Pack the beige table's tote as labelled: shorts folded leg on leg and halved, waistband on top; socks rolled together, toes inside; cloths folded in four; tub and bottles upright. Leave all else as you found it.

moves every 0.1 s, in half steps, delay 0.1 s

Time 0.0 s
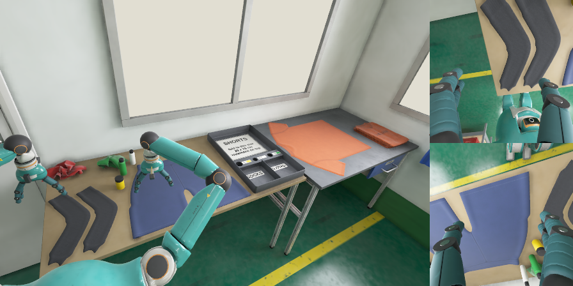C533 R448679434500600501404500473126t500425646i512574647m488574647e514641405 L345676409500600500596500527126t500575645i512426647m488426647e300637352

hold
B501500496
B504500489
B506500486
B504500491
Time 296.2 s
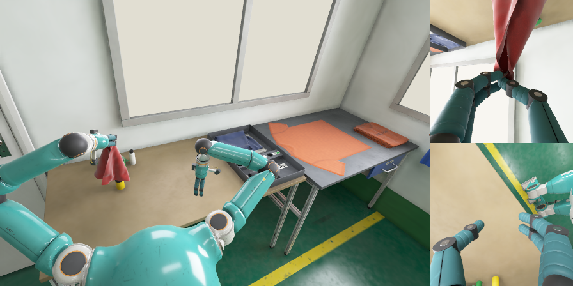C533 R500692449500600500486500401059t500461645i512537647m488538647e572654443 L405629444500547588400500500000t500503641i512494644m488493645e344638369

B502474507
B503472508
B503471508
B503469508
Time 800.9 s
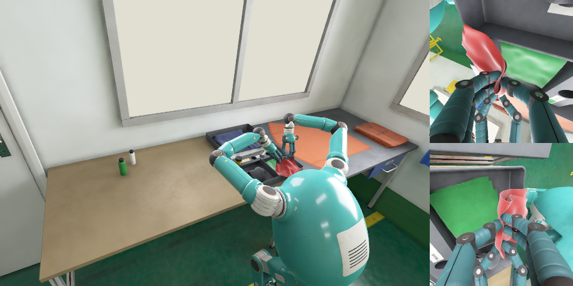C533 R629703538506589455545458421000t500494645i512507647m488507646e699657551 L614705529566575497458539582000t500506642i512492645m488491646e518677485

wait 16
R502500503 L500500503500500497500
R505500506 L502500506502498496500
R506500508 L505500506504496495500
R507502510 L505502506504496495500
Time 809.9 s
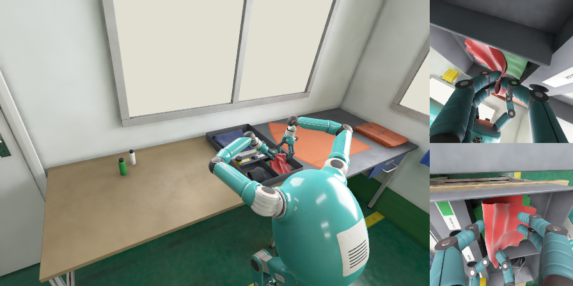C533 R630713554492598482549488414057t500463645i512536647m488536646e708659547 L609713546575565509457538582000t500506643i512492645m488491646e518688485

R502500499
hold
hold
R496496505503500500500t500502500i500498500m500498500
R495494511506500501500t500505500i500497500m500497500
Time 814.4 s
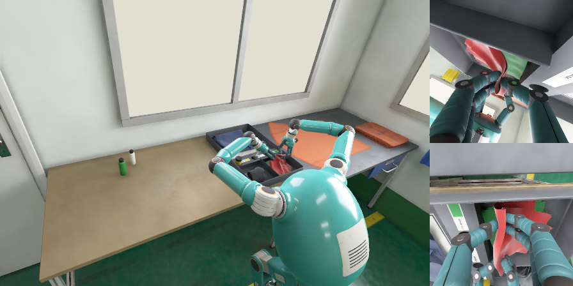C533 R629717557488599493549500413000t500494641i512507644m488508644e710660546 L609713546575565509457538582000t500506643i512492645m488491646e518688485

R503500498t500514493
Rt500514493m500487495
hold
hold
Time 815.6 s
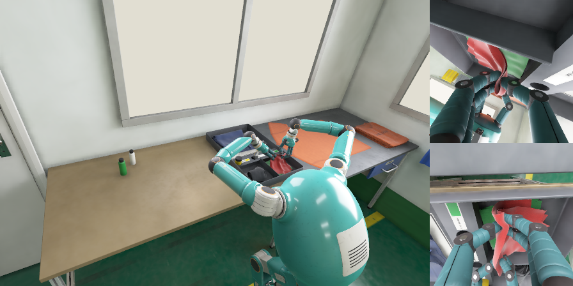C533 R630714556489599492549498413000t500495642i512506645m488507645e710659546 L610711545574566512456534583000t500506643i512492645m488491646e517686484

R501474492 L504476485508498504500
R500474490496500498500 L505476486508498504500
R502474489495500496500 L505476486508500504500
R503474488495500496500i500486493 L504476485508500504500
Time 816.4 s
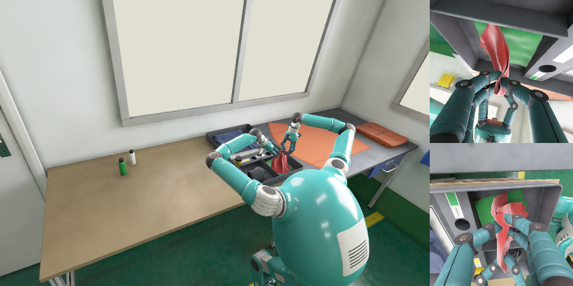C533 R631703551492599487549493413000t500495642i512506645m488507645e709655546 L611701539570568521454521586000t500506643i512492645m488491646e513677481

R506478481501500502500 L507478482508500504500
R506480481 L507480482508500504500
R507480480 L507480480507500502500
R507482480 L507482480507500502500
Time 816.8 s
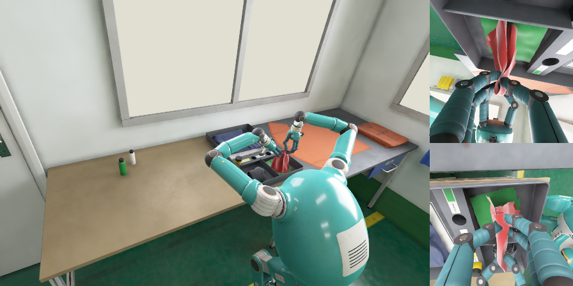C533 R632698546491599488549494413000t500495642i512506645m488507645e711654544 L613696535568569525453515587000t500506643i512492645m488491646e512673480

R509482481502500499500 L507482480507500502500
R510482480 L510484480507500502500
R511482477 L512486479505500504500
R511484477501498502500 L512484479506500505500
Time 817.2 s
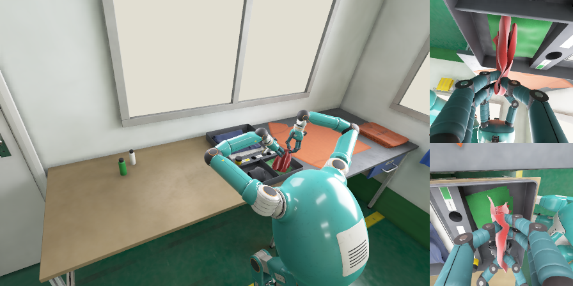C533 R634694542491599489549495413000t500495642i512506645m488507645e712653542 L615693530567569529453510587000t500506643i512492645m488491646e511669479

R512486479 L511484477506500505500
R512486479 L511486477507502502500
R511486477 L512488479507502502500
R511488477500500500500 L512490479505500504500
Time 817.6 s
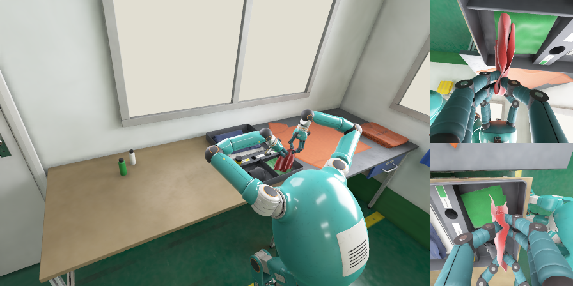C533 R637691536490599490550496414000t500495642i512506645m488507645e715652541 L617689525565569532453503588000t500506643i512492645m488491646e512665478

R510492483 L510492483
R507496490 L507494490501500502500
hold
hold
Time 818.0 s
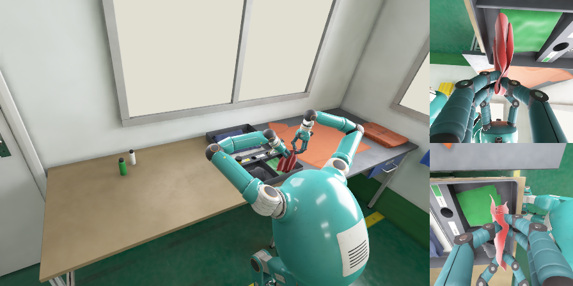C533 R638690534490599490550496414000t500495642i512506645m488507645e716652539 L619688522563570534453501588000t500506643i512492645m488491646e513662478

hold
hold
hold
hold
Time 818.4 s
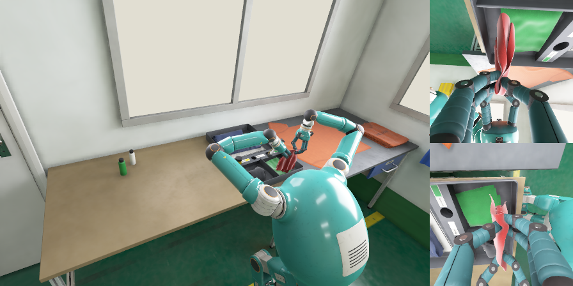C533 R638690534490599490550496414000t500495642i512506645m488507645e716652539 L619688522563570533453501588000t500506643i512492645m488491646e513663478

hold
hold
hold
hold
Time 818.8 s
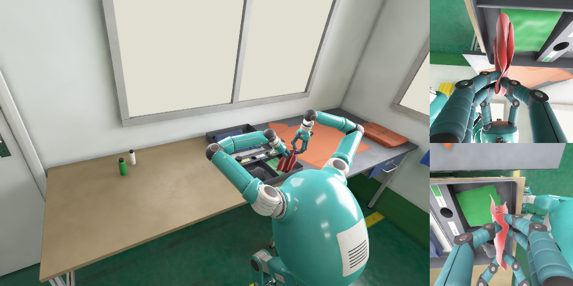C533 R638690534490599490550496414000t500495642i512506645m488507645e716652539 L619688522563570533453501588000t500506643i512492645m488491646e513663478

hold
R502500496 L502502496
R506502491 L506502491499500498500
R509504486499502498500 L509504486
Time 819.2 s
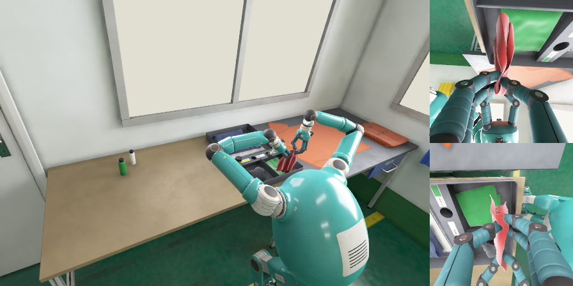C533 R639690533490599490550496414000t500495642i512506645m488507645e716652539 L619688522564570533453501588000t500506643i512492645m488491646e513663478

R511506485496502498500 L511506485498500497500
R511508485496500498500 L511510485495500496500
R511510485496500498500 L511512485495500496500
R509514486496500498500 L508514487495500496500
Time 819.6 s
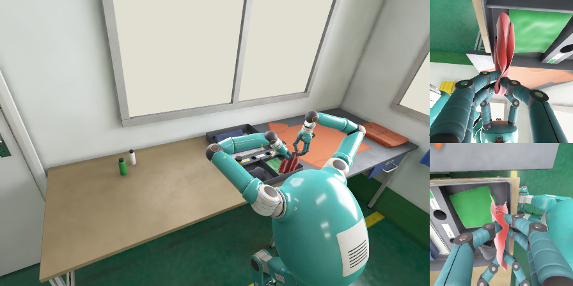C533 R641691530492599488549493413000t500495642i512506645m488507645e718653538 L621690518565569532453504588000t500506643i512492645m488491646e513664479

R507516490493500498500 L506518491495500496500
R505520496493500498500 L503522498493500498500
R501522502495500496500 L501522504493500498500
R499522506495500496500 L498520507495500496500e496510498
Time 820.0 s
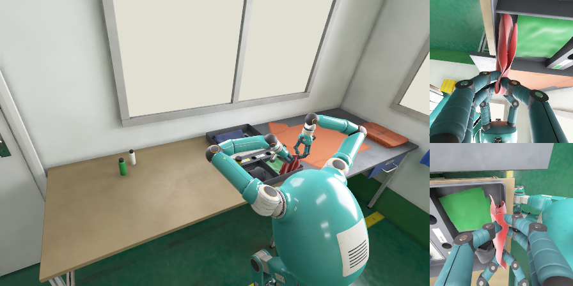C533 R642695528493598484549489414000t500495642i512506645m488507645e719654538 L623694517567569529453509588000t500506643i512492645m488491646e513667480

R496520508495500496500 L496520508495500496500e496512498
R494518509495500496500 L495518511495500496500
R492518513493500498500 L493518515495500496500
R492516516493500498500 L490514517495500496500
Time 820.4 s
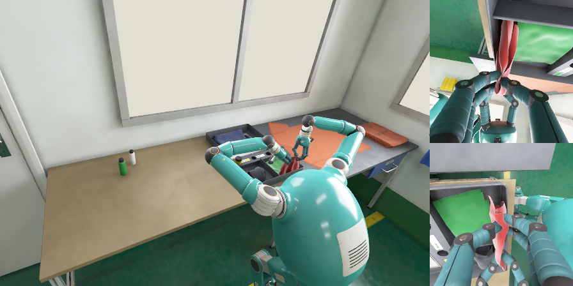C533 R642700530496598479549484414000t500495642i512506645m488507645e717655540 L622698519569568526453514587000t500506643i512492645m488491646e512671479

R490512517495500496500 L490510517495500496500
R490510517495500496500 L490510517495500496500
R490508517495500496500 L490510517493500498500
R491508519495500496500e483498510 L489510518494500499500
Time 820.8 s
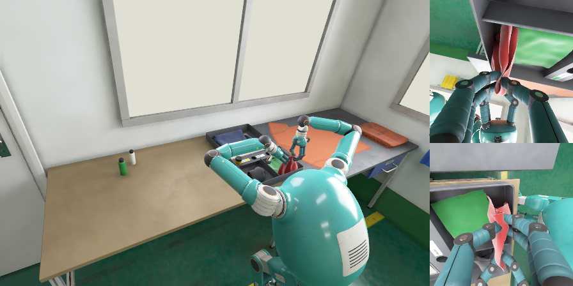C533 R640702533499597474548478415000t500495642i512506645m488507645e714656543 L620701523571567523454520586000t500506643i512492645m488491646e511674479

R490510520495500496500e489496508 L490510517496500498500
R489510518496500498500 L490510517496500498500
R490510517496500498500 L490510517494500499500
R491510519496502498500 L490508520494500499500
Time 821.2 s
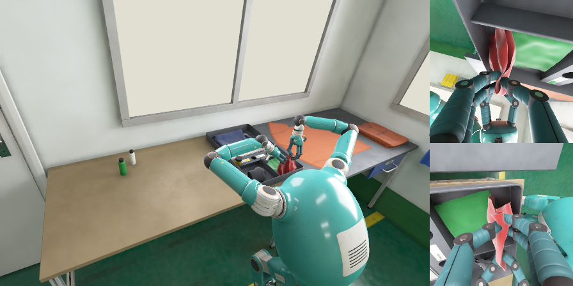C533 R637704537501596471548474416000t500495642i512506645m488507645e710655545 L618703527571567520454523586000t500506643i512492645m488491646e511677480

R491508519496500498500 L491508519494500499500
R490508517496500498500 L490510517494500499500
R489508518496500498500 L489510518494500499500
R489510518496500498500 L489510518494500499500
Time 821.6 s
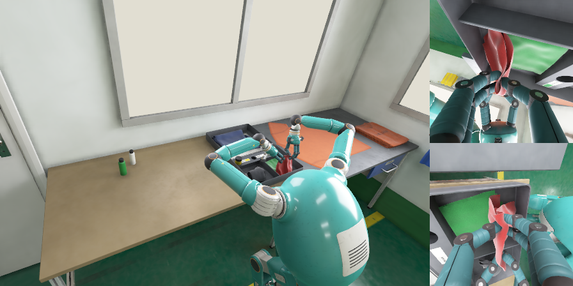C533 R635707542502594467547470417000t500495642i512506645m488507645e707657547 L615705531572568516454528584000t500506643i512492645m488491646e512680480

R490510517496500498500 L490508517494502499500
R490510517496500498500 L491508519
R490510517498500497500 L490510517497500500500
R490510517498500497500 L489510518494500499500
